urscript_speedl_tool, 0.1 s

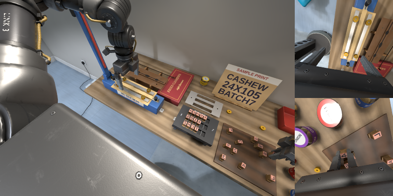R 566 583 123, 0 100 0, -76 0 -65, 19. L -88 411 422, 0 100 0, 53 0 85, 110. Base. Camera 620, 0 80 60, 100 0 0

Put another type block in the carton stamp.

speedl(in_tool([-0.030, 0.014, -0.187, -0.05, 0.06, -0.18]), a=5) # right
rq_move(255) # right
speedl(in_tool([0.000, 0.000, 0.000, 0.00, 0.00, 0.00]), a=5) # left
rq_move(0) # left
set_base([0.000, 0.000, 0.00])
